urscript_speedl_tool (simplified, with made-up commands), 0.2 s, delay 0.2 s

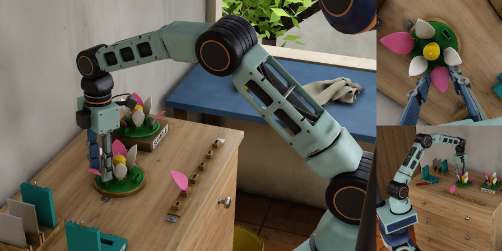R -213 788 1168, -4 100 -3, 63 0 -78, 44. Base. Camera 853, 0 50 87, 100 0 0

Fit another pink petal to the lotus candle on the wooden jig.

speedl(in_tool([-0.001, -0.001, -0.002, 0.00, 0.00, 0.00]), a=5)
rq_move(167)
set_base([0.000, 0.000, 0.00])
